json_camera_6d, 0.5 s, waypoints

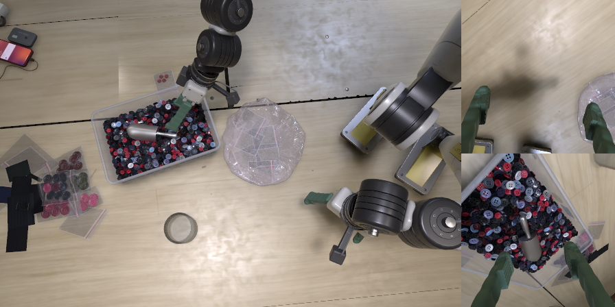R -143 -106 888, -47 46 75, -15 80 -58, 70. L 242 148 776, 1 25 97, -77 -62 17, 124. Camera 1021, -1 -25 -97
{"right": {"position": [-0.143, -0.106, 0.888], "rotation": [0.868, 0.386, 0.312, -0.147, 0.800, -0.582], "gripper": 0.070}, "left": {"position": [0.242, 0.148, 0.776], "rotation": [-0.640, 0.746, -0.185, -0.768, -0.618, 0.168], "gripper": 0.124}}

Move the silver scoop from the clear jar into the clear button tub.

{"right": {"position": [-0.142, -0.107, 0.885], "rotation": [0.869, 0.385, 0.312, -0.145, 0.799, -0.584], "gripper": 0.070}, "left": {"position": [0.243, 0.148, 0.776], "rotation": [-0.640, 0.746, -0.185, -0.768, -0.618, 0.168], "gripper": 0.124}}
